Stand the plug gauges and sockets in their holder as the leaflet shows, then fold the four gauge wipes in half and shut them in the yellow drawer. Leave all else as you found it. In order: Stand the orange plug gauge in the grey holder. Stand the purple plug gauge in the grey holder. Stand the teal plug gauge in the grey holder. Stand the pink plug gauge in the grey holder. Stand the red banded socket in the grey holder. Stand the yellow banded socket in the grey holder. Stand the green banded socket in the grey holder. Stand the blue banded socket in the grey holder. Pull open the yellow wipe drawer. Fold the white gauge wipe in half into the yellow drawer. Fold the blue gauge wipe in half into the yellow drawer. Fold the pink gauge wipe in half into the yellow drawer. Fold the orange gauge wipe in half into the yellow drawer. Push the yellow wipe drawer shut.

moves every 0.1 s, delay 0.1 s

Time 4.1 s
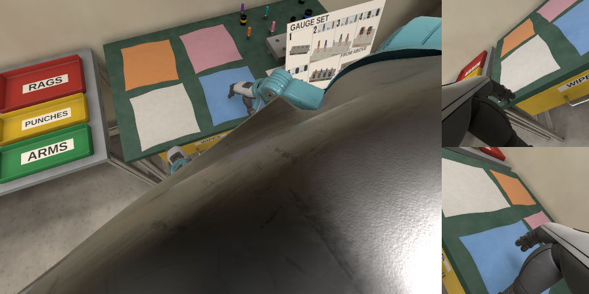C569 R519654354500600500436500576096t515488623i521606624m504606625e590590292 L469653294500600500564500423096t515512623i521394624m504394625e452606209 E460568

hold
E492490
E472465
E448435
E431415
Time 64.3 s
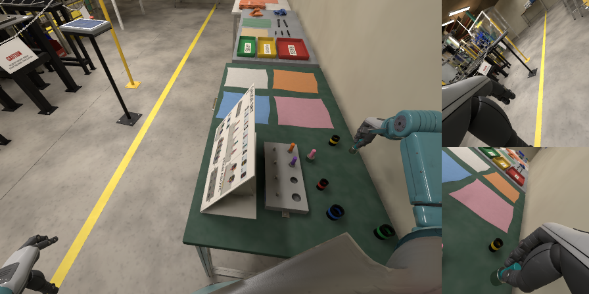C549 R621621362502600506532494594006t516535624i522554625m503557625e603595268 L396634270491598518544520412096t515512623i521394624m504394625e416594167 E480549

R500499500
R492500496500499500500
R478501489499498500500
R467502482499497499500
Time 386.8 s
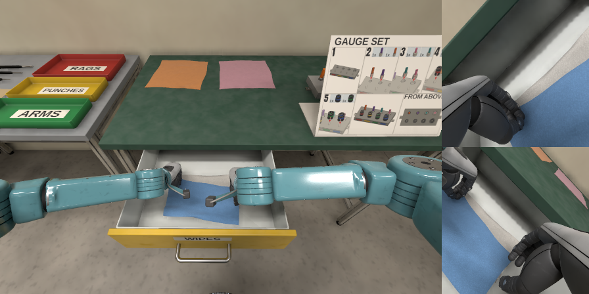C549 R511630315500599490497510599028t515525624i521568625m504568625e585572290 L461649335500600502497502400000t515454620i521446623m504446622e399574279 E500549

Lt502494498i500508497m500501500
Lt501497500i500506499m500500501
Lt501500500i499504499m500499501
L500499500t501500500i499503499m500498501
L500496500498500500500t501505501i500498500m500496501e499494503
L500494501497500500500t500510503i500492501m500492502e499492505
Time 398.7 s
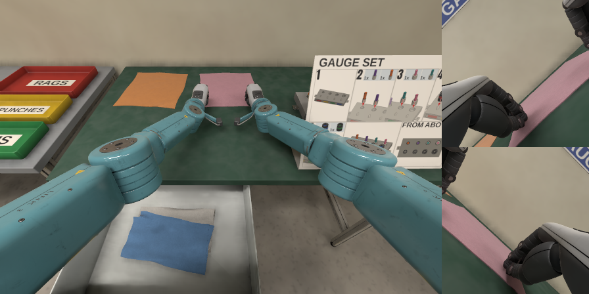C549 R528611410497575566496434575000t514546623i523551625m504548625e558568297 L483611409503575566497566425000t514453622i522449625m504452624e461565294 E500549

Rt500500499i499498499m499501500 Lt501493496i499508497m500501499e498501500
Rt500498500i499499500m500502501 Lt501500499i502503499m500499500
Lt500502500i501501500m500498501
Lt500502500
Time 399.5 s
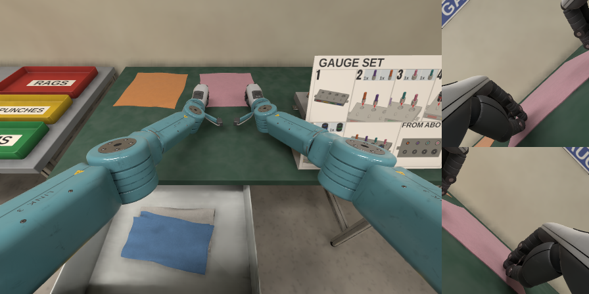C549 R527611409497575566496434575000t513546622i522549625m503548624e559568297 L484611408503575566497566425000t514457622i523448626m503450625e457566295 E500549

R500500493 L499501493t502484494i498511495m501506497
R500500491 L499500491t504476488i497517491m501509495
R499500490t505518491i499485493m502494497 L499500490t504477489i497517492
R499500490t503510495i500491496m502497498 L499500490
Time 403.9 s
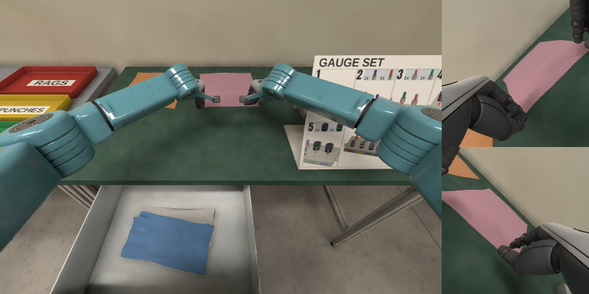C549 R530602389499598520495480598032t558571603i531622616m502614629e579553299 L481603389501598520496520402000t513456623i522449626m504450625e431557300 E500549

Rt495524477i496510490
Rt496510490i498501499m501505495
Rt497499505i500492508m500475514
Rt495489513i501486513m501421512
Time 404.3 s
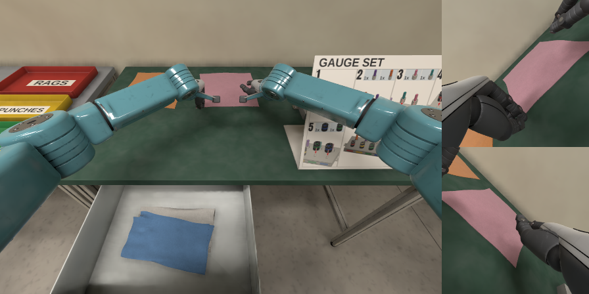C549 R530602389499598520495480598027t557602574i528640601m504646609e579553299 L481603389501598520496520402000t513456623i522449626m504450625e431557300 E500549

Rt487483517i501478516m501398473
Rt480482513i501482511m501426440
Rt483488507i501487507 Li499502500
Rt489493504i500491504
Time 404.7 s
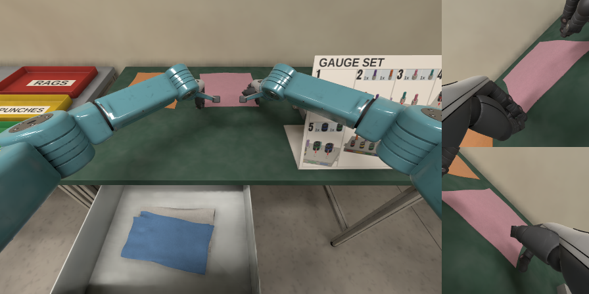C549 R530602389499598520495480598000t540584593i529617618m505540578e579553299 L481603389501598520496520402000t513456623i522448626m504450625e431557300 E500549

Rt497498500m500501493
Rt499498500 Lt500500499
Rt500498500 Lt503500499i501496501m500499500
Rt500498500 Lt523490495i504471504m499487505
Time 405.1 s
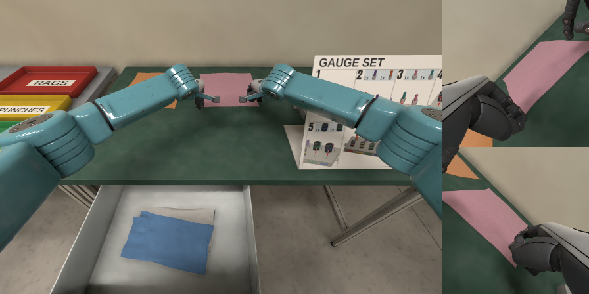C549 R530602389499598520495480598000t533579594i529610621m505540564e579553299 L481603389501598520496520402000t513457622i522450626m504450625e431557300 E500549

Rt499499500 Lt541476484i507438496m497454507
Lt543462470i507420476m499418492
Lt524456461i502437469m502421478
Lt503462465i499468477m503445470
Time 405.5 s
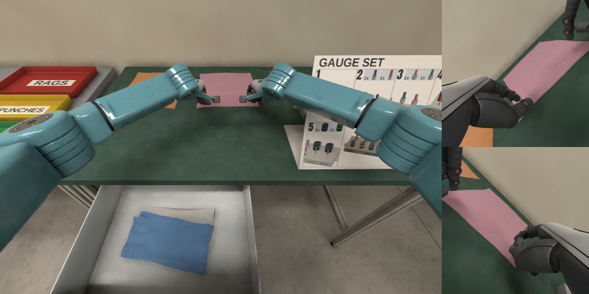C549 R530602389499598520495480598000t532578594i529610621m505540564e579553299 L481603389501598520496520402032t559428602i529378616m501385629e431557300 E500549

hold
Lt497491491i499498498m501493493
Lt497501504i500506506m500523515
Lt495511513i502513511m501580518
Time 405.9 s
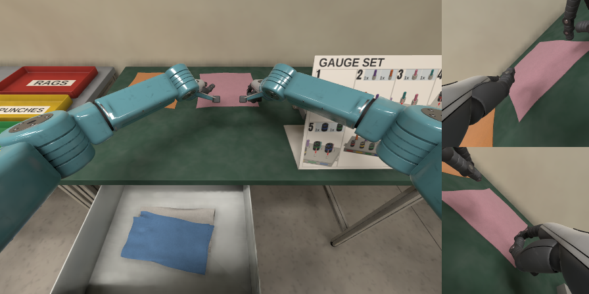C549 R530602389499598520495480598000t532578594i529610621m505540564e579553299 L481603389501598520496520402029t558398574i527360602m504349606e431557300 E500549

Lt486517517i502519514m501606478
Lt479519514i501522513m501579441
Lt482513507i500516508m501532448
Lt489506502i500510505
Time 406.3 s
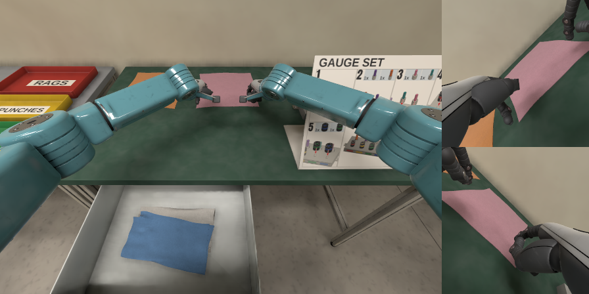C549 R530602389499598520495480598000t532578594i529610621m505540564e579553299 L481603389501598520496520402000t539417593i529384618m505460578e431557300 E500549

Lt496503500i500504502m500500493
Lt500502501m500499495
R500504505 L500504504499499500500t500502501
R501511514498502500500 L501511512498498500500
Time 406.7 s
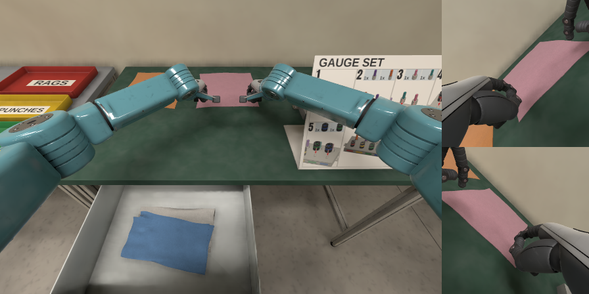C549 R530603389499598520495480598000t532578594i529610621m505540564e578554299 L481603389501598520496520402000t533421594i529390621m506460565e432557300 E500549

R502517519497503500500 L503516518497497500500
R502517520497503500500 L503516519497497500500
R502514517498503500500 L502514516498498501500
R501510510 L501511508499498501500
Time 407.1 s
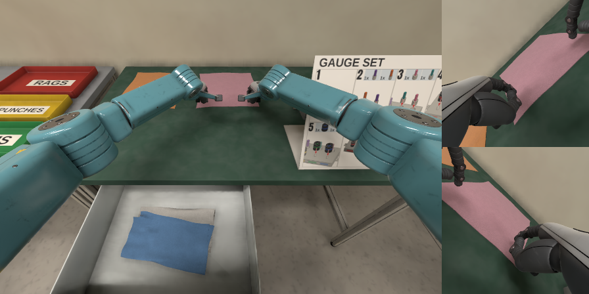C549 R530609396499599515498485599000t532578594i529610621m505540564e564555301 L482609395501599515500515401000t533422595i529390621m506460564e449555300 E500549

R500508503 L501508503
R500507501 L500507501
R500507500 L501507500
R500507500 L500507500
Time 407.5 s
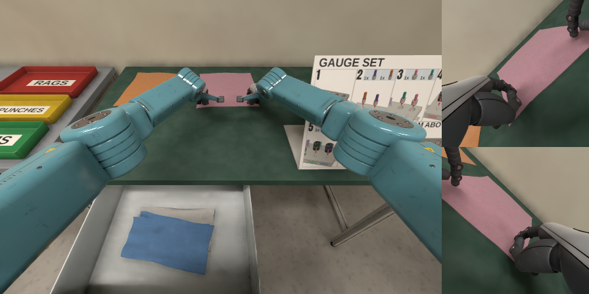C549 R531612398500599515499485599000t532578594i529610621m505540564e561556301 L482612397500599515501515401000t533422595i529390621m506460564e456555299 E500549

R500507500 L500506500e515498496
Le511498497
L500501500
hold
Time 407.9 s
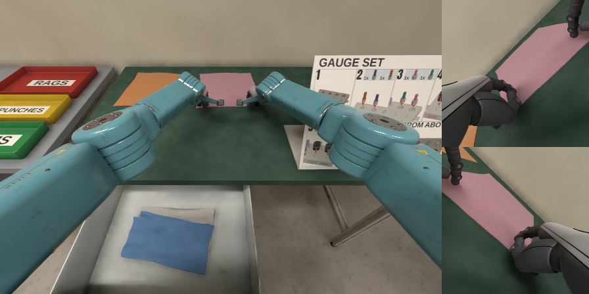C549 R531614398500599515499485599000t532578594i529610621m505540564e560557301 L482614397500599515501515401000t533422595i529390621m506460564e460554298 E500549

hold
hold
R500500497i500499500 L501500499e480506502
R500501493499500500500e512498500 L500501494e461511506
R500501492 L498502491e461509503
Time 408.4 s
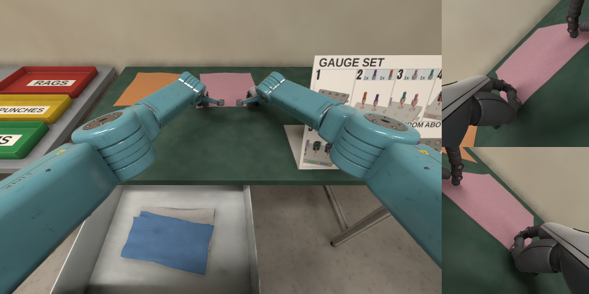C549 R530614397500599515499485599000t532578594i529610621m505540564e563557301 L482614396500599515501515401000t533422595i529390621m506460564e453557299 E500549

R499500491 L498501489e471506502
R500501490 L500501490e479504500
R500501491 L500500491i499502500
R500501491 L499500492
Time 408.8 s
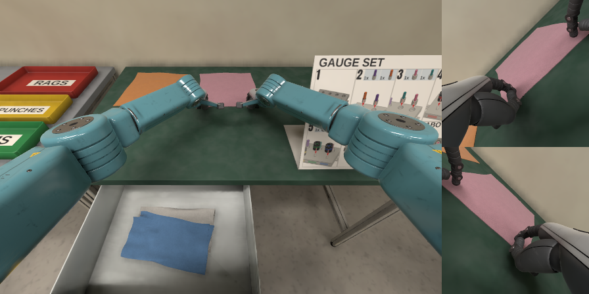C549 R530614393500599515500485599000t532578594i529610621m505540564e569557300 L482615392500599515501515401000t533422595i529389621m506460564e443559300 E500549

R500500491 L499501492i499503501
R499500491 L499501491
R499501492i500498501 L499500491
R499501492 L499500491i500503501
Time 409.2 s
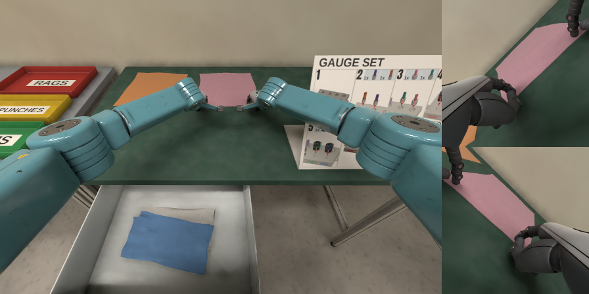C549 R530614390500599515499485599000t532578594i529611621m505540564e573557300 L482614389500599515501515401000t533422595i528389621m506460564e437560299 E500549

R500500491 L500501491
R500500491i500496502 L500501491
R499501492 L500501492
R499500495i500499500
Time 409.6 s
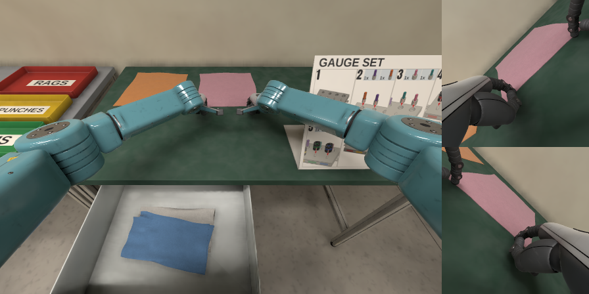C549 R530615386500599515499485599000t532578594i529609622m505540564e577558299 L482615385500599515501515401000t533422595i528391621m506460564e433561299 E500549

Li501501501
L500500500
hold
hold
R500483496i499500500 L500483500i500501500
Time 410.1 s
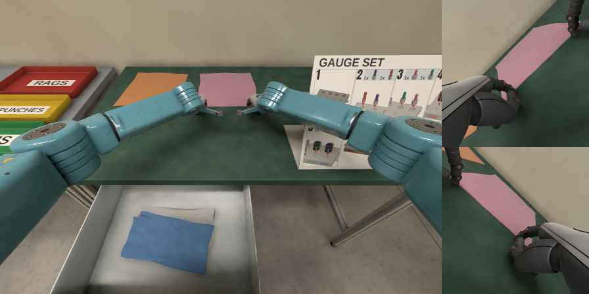C549 R530615385500599515499485599000t532578594i529609621m505540564e577558299 L481615384500599515501515401000t533422595i529391622m506460564e433561299 E500549

R500468489 L501469500
R500467475499500500500i500501500e524483496 L503471500499501500500i500499500
R499479462497499500500e528487493 L505485499498501500500i500499499
R499485456497498499500e528491491 L506492500497500500500
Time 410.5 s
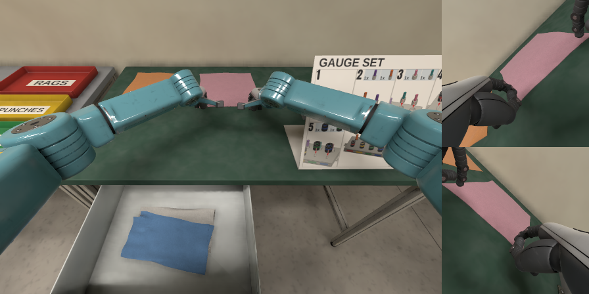C549 R530604378500599514499486599000t532578594i528610621m505540564e586552297 L482605384500599514500514401000t533422595i529391622m506460564e432557300 E500549

R499487454496498499500e525493491 L507493500
R499485454496499500500e522492491 L508491500498500500500i500499500
R499485455496499500500 L507492500497500500500
R499485455496499500500 L506492500497500500500
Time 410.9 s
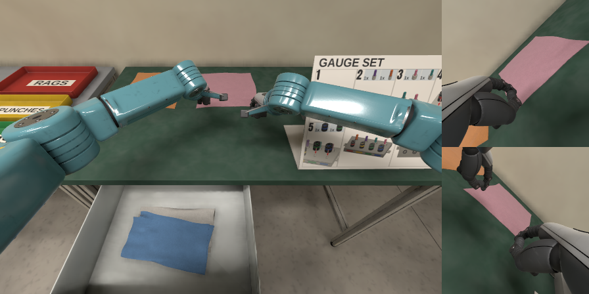C549 R530598359500599510497490599000t532578594i529610621m505540564e596550293 L485602384500599510500510401000t533422595i529390621m506460564e436554301 E500549

R499486455496499500500 L506493500497500500500
R499485455496498500500 L507493500498500500500
R499485455496498499500e511490495 L507493500498500500500
R499485455496499499500e509490496 L507493500498500500500
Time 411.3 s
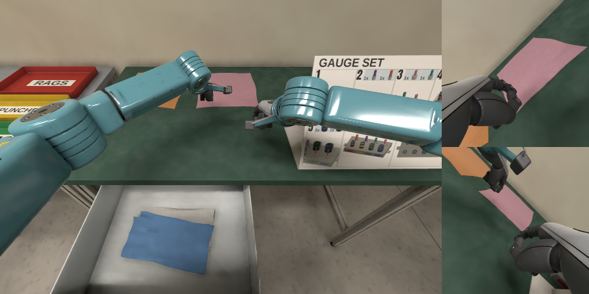C549 R529592340500600506495494600000t532578594i529610621m505540564e602547290 L488599384500600507500507400000t533422595i529390621m506460564e439552301 E500549

R498485455496499500500e506490497 L506492500497500500500
R498485455496499500500 L507492500497500500500
R499486457496499500500 L506493500498500500500
R500492473 L504496500
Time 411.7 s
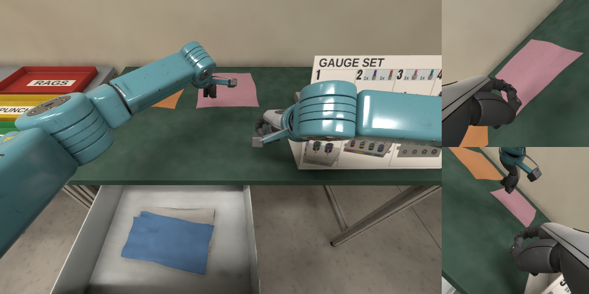C549 R529585321500600502493498600000t532578594i529610621m505540564e604544289 L491596384500600503500503400000t533422595i529390621m506460564e444549302 E500549

R499497490 L501498500
hold
hold
R500500500
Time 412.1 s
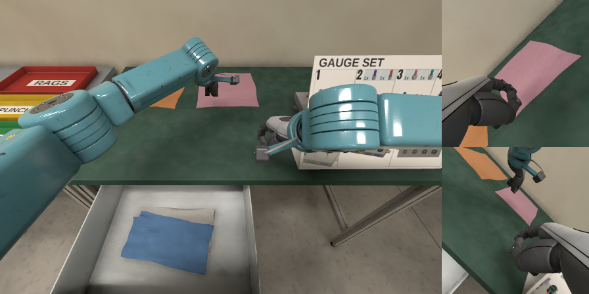C549 R529584316500600500493500600000t532578594i529610621m505540564e604543289 L491595384500600502500502400000t533422595i529390621m506460564e444549302 E500549

Lt500502502i499500500
Lt499515515i497501501m500503511
Lt494547530i495503502m499490540
Lt489570528i494506503m499459557
Lt487571513i495504502m498435546
